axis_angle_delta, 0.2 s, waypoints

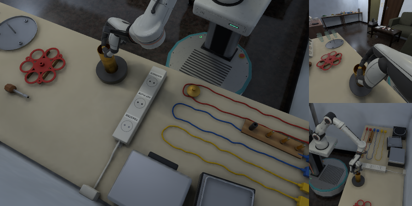R 640 -264 159, 43 -42 -80, -69 -72 0, 1, tips 25 50 154, 26 81 157, 9 64 89, -14 60 80, -31 59 72. Camera 986 249 859, -33 -27 -90, -56 83 -4

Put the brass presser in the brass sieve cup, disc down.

position: 0.1 0.0 0.1; gripper: 0.0; thumb: 0.0 0.1 0.0; index: 0.0 -0.2 0.0; middle: 0.0 0.0 0.0; ring: 0.0 0.0 0.0; little: 0.1 0.0 0.1
